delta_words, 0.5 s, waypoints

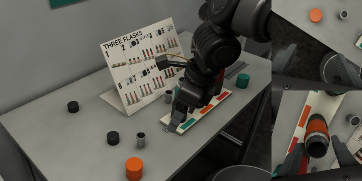R 255 502 842, 0 100 0, -99 0 14, 54. L 103 415 473, -24 96 12, 43 0 90, 74. Base. Camera 687, 0 58 81, 100 0 0

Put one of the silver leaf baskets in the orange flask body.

R left 29 up 49 away 7 tipaway 0 B500500500
